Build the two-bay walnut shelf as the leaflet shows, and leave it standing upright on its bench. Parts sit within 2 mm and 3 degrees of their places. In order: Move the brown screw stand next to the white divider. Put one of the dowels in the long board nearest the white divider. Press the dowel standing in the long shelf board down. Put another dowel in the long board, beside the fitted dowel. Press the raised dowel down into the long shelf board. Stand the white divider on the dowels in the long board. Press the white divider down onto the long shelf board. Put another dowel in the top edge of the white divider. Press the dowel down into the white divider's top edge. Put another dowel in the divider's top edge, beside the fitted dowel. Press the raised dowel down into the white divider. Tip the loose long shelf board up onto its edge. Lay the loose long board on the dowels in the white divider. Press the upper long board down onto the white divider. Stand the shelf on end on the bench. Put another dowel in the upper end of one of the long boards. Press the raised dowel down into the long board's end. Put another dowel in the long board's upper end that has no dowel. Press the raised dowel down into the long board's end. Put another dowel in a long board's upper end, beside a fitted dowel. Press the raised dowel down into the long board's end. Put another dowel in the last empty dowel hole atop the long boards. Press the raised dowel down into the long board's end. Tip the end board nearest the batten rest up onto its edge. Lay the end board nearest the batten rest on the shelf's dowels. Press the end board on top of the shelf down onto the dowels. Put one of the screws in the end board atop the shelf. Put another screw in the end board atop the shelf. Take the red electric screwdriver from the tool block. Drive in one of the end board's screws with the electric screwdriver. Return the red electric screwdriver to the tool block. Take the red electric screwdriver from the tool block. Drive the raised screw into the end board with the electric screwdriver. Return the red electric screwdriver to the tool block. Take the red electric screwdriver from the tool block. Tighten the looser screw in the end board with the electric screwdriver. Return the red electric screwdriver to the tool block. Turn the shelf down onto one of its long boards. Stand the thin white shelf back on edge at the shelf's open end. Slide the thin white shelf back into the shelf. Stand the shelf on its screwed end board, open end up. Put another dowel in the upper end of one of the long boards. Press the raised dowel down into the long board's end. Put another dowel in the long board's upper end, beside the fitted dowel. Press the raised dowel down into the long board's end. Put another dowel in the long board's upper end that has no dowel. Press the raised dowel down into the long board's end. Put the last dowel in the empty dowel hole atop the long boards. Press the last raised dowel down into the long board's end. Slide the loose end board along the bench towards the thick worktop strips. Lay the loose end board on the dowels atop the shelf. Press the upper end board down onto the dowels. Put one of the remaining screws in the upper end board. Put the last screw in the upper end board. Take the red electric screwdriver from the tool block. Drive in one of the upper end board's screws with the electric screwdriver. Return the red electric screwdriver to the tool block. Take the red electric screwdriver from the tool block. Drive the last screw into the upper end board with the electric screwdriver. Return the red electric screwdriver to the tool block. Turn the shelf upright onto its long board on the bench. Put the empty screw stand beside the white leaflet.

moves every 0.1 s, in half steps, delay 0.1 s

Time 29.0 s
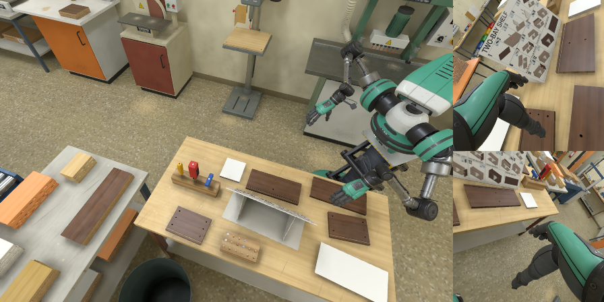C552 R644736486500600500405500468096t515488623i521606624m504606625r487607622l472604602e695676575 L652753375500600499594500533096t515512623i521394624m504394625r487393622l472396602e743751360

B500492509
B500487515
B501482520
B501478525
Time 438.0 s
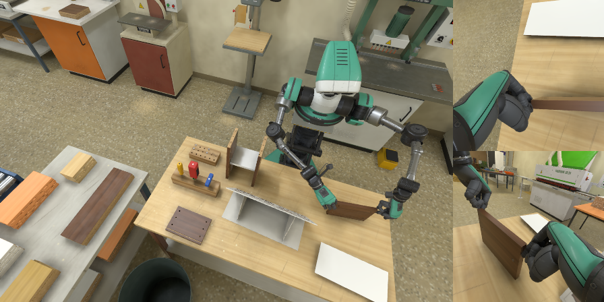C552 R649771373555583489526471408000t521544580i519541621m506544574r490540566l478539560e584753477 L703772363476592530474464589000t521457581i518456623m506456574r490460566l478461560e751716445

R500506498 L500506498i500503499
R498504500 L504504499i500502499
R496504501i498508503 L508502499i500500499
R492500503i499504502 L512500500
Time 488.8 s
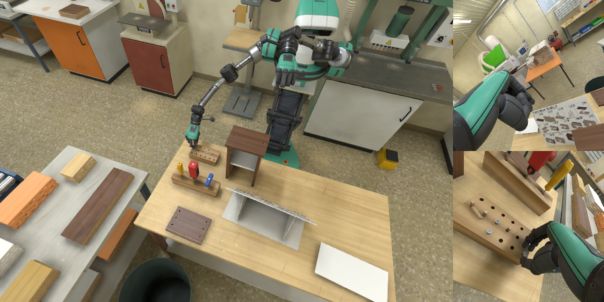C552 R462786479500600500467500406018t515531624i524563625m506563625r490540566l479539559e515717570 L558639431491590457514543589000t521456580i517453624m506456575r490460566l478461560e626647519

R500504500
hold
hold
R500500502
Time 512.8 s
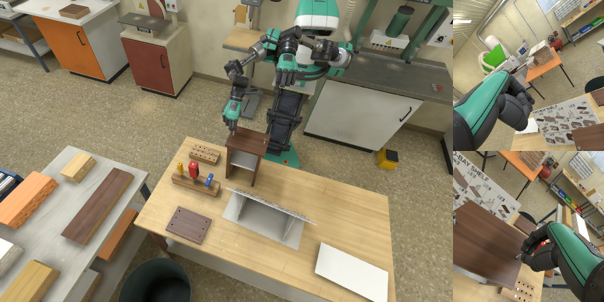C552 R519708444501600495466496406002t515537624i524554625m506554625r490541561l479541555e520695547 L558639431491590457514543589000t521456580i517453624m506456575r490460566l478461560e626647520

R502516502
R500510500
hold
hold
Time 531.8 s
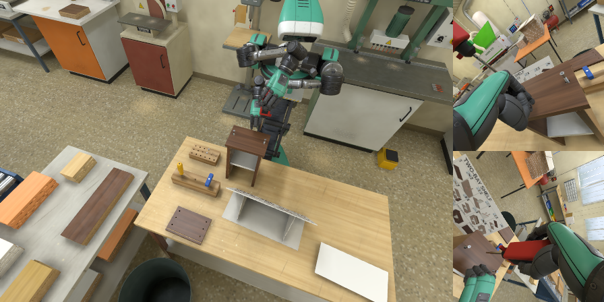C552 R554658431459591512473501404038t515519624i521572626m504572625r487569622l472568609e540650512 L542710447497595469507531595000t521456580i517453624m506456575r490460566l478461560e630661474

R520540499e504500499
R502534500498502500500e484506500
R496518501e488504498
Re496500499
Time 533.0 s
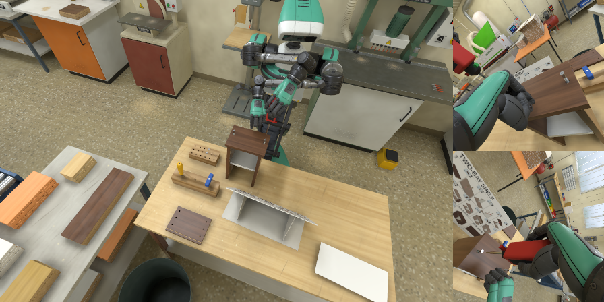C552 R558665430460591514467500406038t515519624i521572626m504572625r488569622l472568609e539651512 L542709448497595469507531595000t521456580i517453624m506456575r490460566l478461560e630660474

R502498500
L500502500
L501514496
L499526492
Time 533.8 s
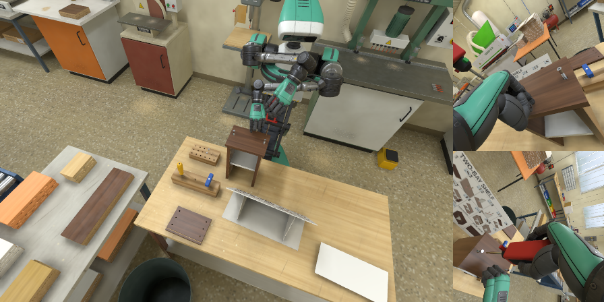C552 R558665430460591514467500406038t515519624i521572626m504572625r488569622l472568609e539651512 L542716446497595469507531595000t521456580i517453624m506456575r490460566l478461560e629663473

L502522500
L500528500
L500530498i500498501
L500530498
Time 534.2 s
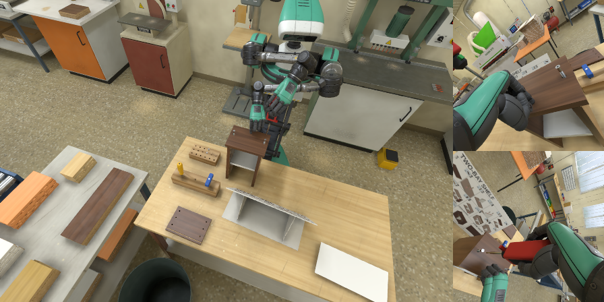C552 R558665431460591514467500406038t515519624i521572626m504572625r488569622l472568609e539651512 L542717446496594467507533594000t521456580i517452624m506456575r490460566l478461560e629664473

hold
hold
R495514489502500498500e500498502 Li500501500
R496526485t501514498m500496500r500497499e498498502
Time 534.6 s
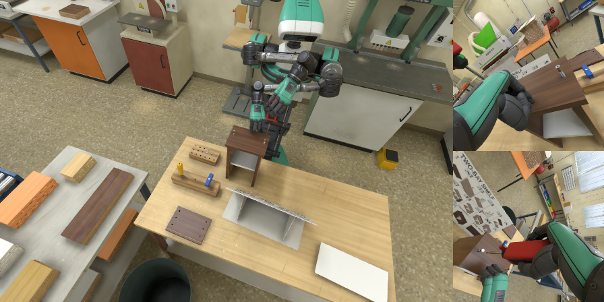C552 R558665431460591514467500406038t515519624i521572626m504572625r488569622l472568609e539651512 L542716446496594467507533594000t521456580i517451625m506456575r490460566l478461560e629664473

R494528485e494500503 Le498518498
R494524487500500498500e492500503
R491518491e492500501
R491512493e492498503
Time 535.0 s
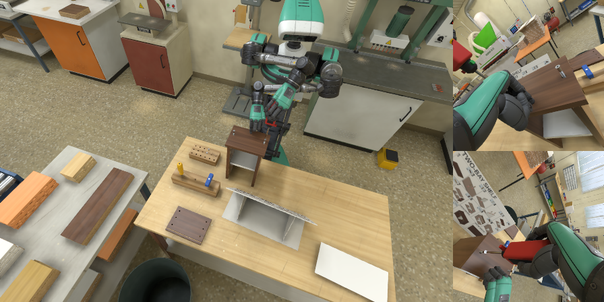C552 R558671429461591514467501406038t516519625i521572626m504572626r487568621l472568609e537651512 L542717446496594467506533594000t521456580i517452625m506456575r490460566l478461560e629665473

R493510493e496500501 Li500499500
R495510495e496502499
Re496502499
R497510494
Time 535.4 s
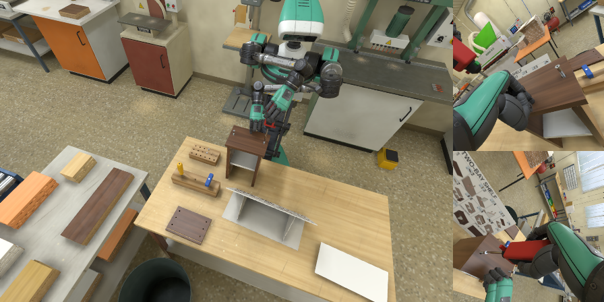C552 R557672429461591514467500406037t515519625i521572626m504572626r487568621l472568609e536650512 L542717446496594467506533594000t521456580i517452625m506456575r490460566l478461560e629665473

hold
hold
hold
hold
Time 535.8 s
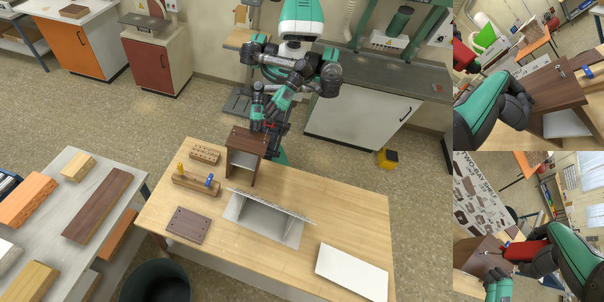C552 R557672429461591514467500406037t514519624i521571626m504572626r487568621l472568609e536651512 L542717446496594467506533594000t521456580i517452624m506456575r490460566l478461560e629665473

hold
hold
hold
hold
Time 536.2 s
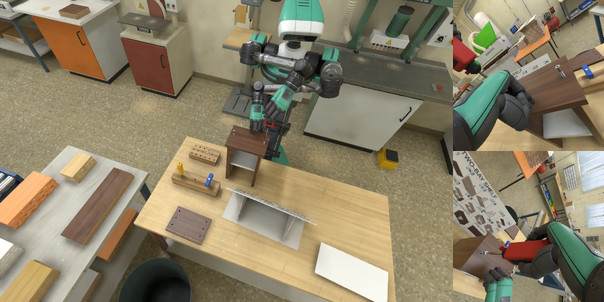C552 R557672429461591514467500406037t514519624i521571626m504572626r487569621l472568609e536651512 L542717446496594467506533594000t521456580i517452624m506456575r490460566l478461560e629665473

Rr501498500
Rt502519496i500490498m500495498
R499512494t504536488i500481494m500490496r501495499 Li499498500
R499514494t507552475i499471489m500484494r500492498
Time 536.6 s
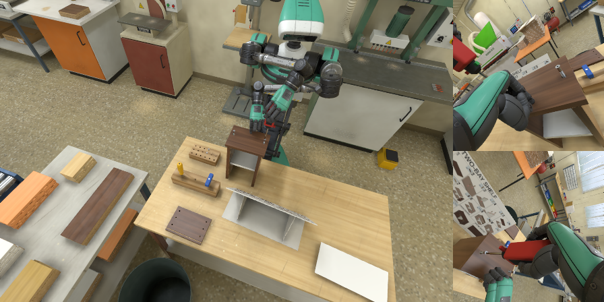C552 R557672429461591514467500406037t514520624i521571626m504572626r488569622l472568609e536651512 L542717446496594467506533594000t521456580i517452624m506456575r490460566l478461560e629665473

R497516494t508553473i499470488
R497516494t509553472i499469488m501482494r501492498l501498500 Li499497500
R497518494r501491497
Ri499468488 Li499497500
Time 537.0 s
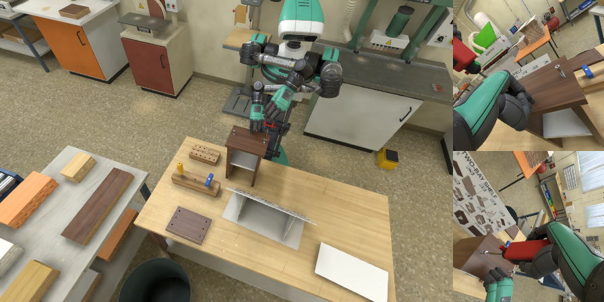C552 R557672429461591514467500406035t514522624i520571625m503572625r487569622l472567609e536651512 L542717446496594467506533594000t521456580i517451625m506456575r490460566l478461560e629665473

Li499497500
Li499496500
hold
hold
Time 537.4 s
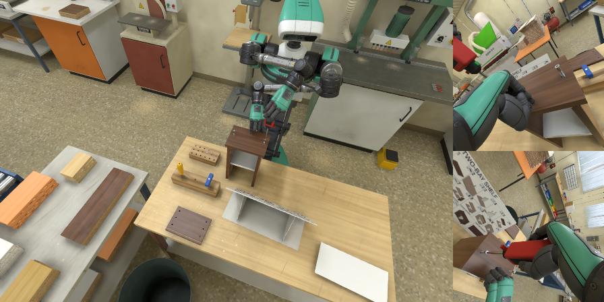C552 R557672430461591514467501406035t515522624i516572625m503572625r486568621l473566609e536651512 L542717447496594467507533594000t521456580i517451625m506456575r490460566l478461560e629665473

Li499496501
R495518489
Rt504552473i504466487r502494499
Li499495501
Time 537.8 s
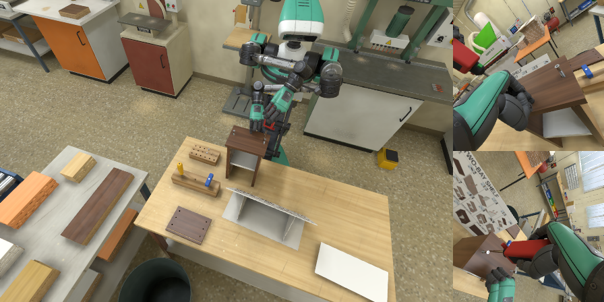C552 R557674429461591515467501406034t521522624i516572625m503570625r487564620l473566609e535652512 L542717447496594467507533594000t521456580i517451625m506456575r490460566l478461560e629665473

R499500496 Li499494501
Rt498551473i506465486r501495499
R497502494 Li499493501
R495504489
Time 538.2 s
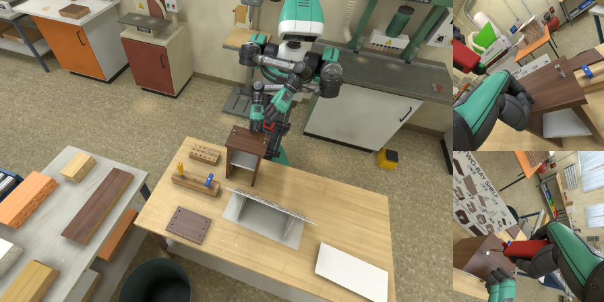C552 R557674429461591514467501406034t520522624i517572625m503570625r487564621l473566609e535652512 L542717447496594467507533594000t521456580i517451625m506456575r490460566l478461560e629665473

R495504489t498552473i502466486r501494498 Li499493501
Li499493501
Li499492501
hold
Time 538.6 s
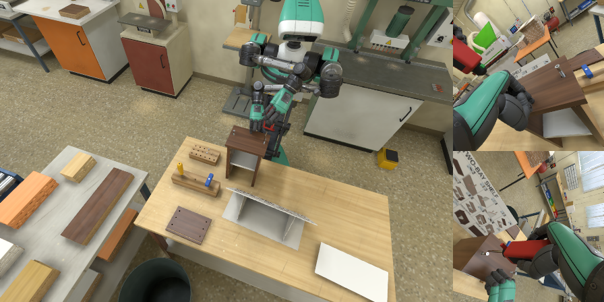C552 R557675429461591514467501406035t517522624i518572625m503571625r487566622l473566609e536652512 L542717447496594467507533594000t521456580i517451625m506456575r490460566l478461560e629665473

Rt499551474i502468488m501484494
R497496494t497545479i502472490m501486495 Li498492502
R497488494t495539485i501476493m501488496r501494498 Li498491502
R497482494t499530490i498482495m500488497r501496499
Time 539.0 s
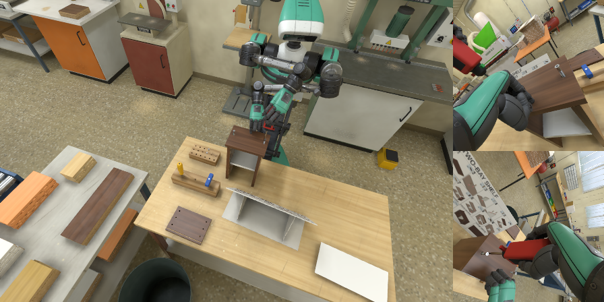C552 R557674429461591514467501406035t510522624i523571626m504573626r487566622l473566609e536652512 L542717447496594467507533594000t521456580i517450625m506456575r490460566l478461560e629665473

R499480494t502524494i499486497m500490498r501497499 Li498491502
R497476494t504522495i498490497
R497470494t505520496i498491498r501497499
R497476494t505519497m499491498r501498499
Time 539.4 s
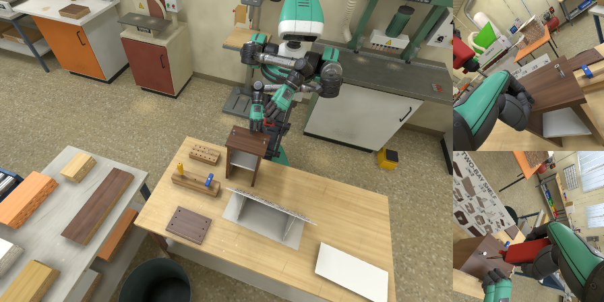C552 R557669429462591514467501406037t508520624i523570626m505573626r487566622l473566609e539650512 L542717447496594467507533594000t521456580i517449625m506456575r490460566l478461560e629665473

Rt504519497i499491498m499492498
Rt503518497r501499500
Rt503518496r501500500
Rt503517496i499491498m500493498
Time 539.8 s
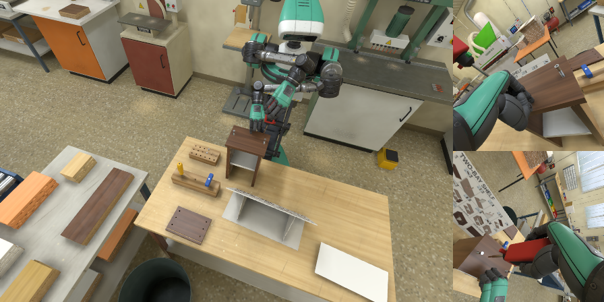C552 R557667429461591514467501406037t511519625i522570626m504572626r487565621l473566609e540649512 L542717447496594467507533594000t521456580i517449625m506456575r490460566l478461560e629665473

hold
R497502492t502517497 Li499492501
R495502489
Rt502516497
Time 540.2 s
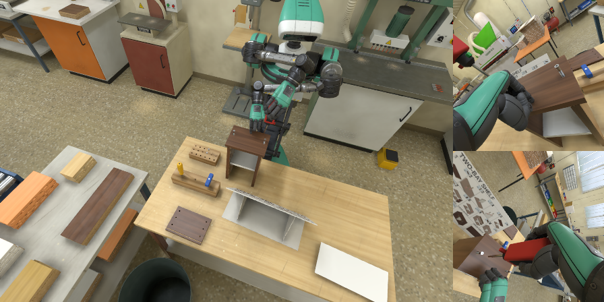C552 R557667429461591514467501406037t513519624i522571626m504572626r487565621l473566609e540649512 L542717447496594467507533594000t521456580i517449625m506456575r490460566l478461560e629665473

hold
hold
R499500496497500496500
R500500498493500491500t503517497
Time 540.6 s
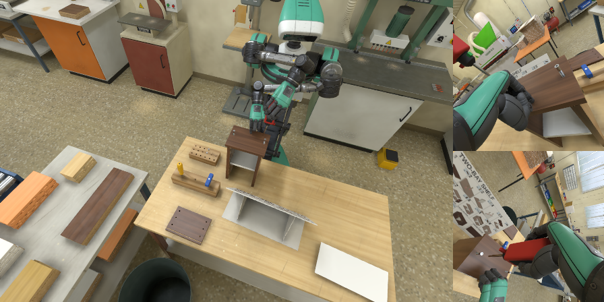C552 R557667428462591514467500406037t513519624i522571626m504572625r487564621l473566609e539649512 L542717447496594467507533594000t521456580i517450625m506456575r490460566l478461560e629665473

R498500500493500491500
R498500500495500493500
R498500498497500496500
hold
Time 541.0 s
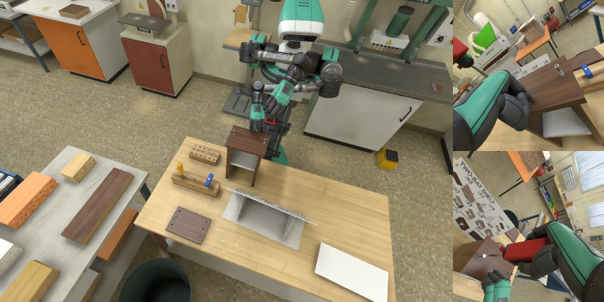C552 R557666429467594509467497406037t515520625i522571626m504572625r487564621l473566609e534649513 L542717447496594467507533594000t521456580i517450625m506456575r490460566l478461560e629665473

hold
R501514492502500498500
R501526494503500496500
R499526494 Li498491502
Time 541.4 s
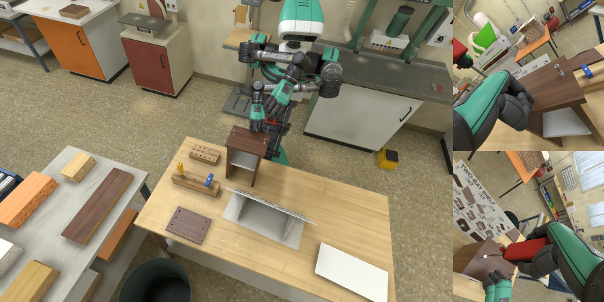C552 R558668430468594509467498406037t515520625i522571626m504572625r487564621l473566609e533650513 L542717447496594467507533594000t521456580i517450625m506456575r490460566l478461560e629665473

R495518493
R491514493
R491514493
R493512491
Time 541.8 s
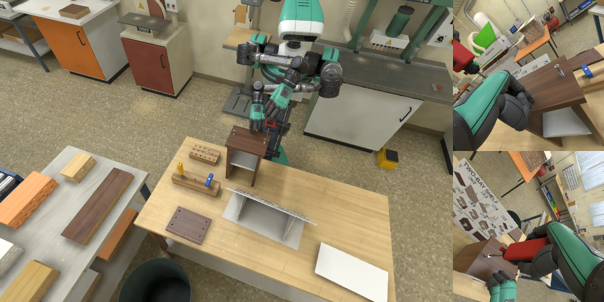C552 R557672430468594509467498406037t515520625i522571626m504572625r487564621l473566609e531652513 L542717447496594467507533594000t521456580i517449625m506456575r490460566l478461560e629665473

R497514492e498498502 Li499492501
hold
hold
Rt504516497r500501501 Li499494501
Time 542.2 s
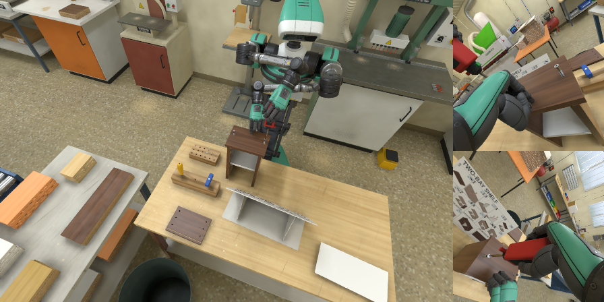C552 R557672430468594509467498406037t513520624i522571626m504572625r487565621l473566609e531651513 L542717447496594467507533594000t521456580i517449625m506456575r490460566l478461560e629665473

hold
Rt507517497
hold
hold
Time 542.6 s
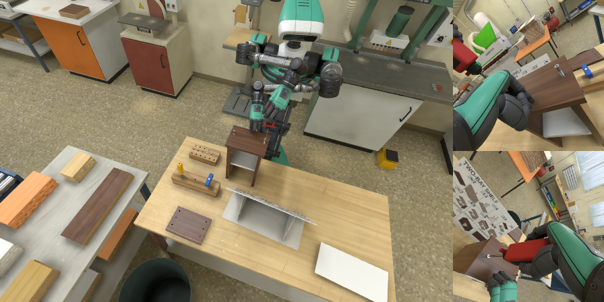C552 R557672429468594509467498406037t513519625i522571626m504572625r487565622l473566609e531651513 L542717447496594467507533594000t521456580i517450625m506456575r490460566l478461560e629665473

hold
Rt508517497
Li499493501
hold
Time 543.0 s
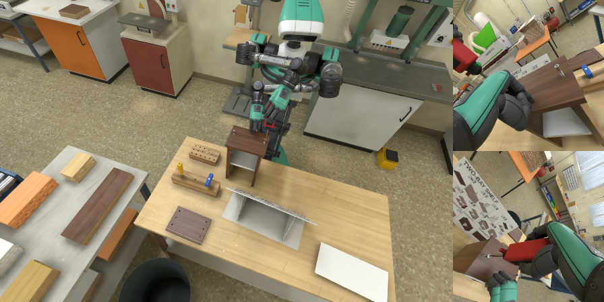C552 R557673429468594509467498406037t513519625i522571626m504572625r487565622l473566609e531651513 L542717447496594467507533594000t521456580i517450625m506456575r490460566l478461560e629665473

Rt507519496i499490497
Rt508534489i498482494m500489497r501498499
R497510492t510550477i498472490m500484495r501496499
Rt511555471i498469488m500482494r501495499 Li499492501
